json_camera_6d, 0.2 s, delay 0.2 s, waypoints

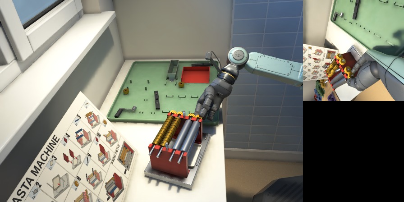R 166 53 928, -40 62 -68, -31 61 73, 10, tips 20 37 149, 21 76 151, 8 54 76, -13 52 67. Base. Camera 720, -11 -80 -59
{"arm": {"position": [0.166, 0.053, 0.928], "rotation": [-0.863, -0.503, 0.049, -0.311, 0.606, 0.733], "gripper": 0.010, "thumb": [0.020, 0.037, 0.149], "index": [0.021, 0.076, 0.151], "middle": [0.008, 0.054, 0.076], "ring": [-0.013, 0.052, 0.067]}, "base": [0.000, 0.000, 0.000]}

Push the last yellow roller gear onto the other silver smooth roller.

{"arm": {"position": [0.168, 0.051, 0.930], "rotation": [-0.864, -0.501, 0.055, -0.308, 0.612, 0.729], "gripper": 0.013, "thumb": [0.021, 0.034, 0.149], "index": [0.021, 0.078, 0.151], "middle": [0.008, 0.055, 0.076], "ring": [-0.013, 0.051, 0.068]}, "base": [-0.001, 0.000, 0.000]}
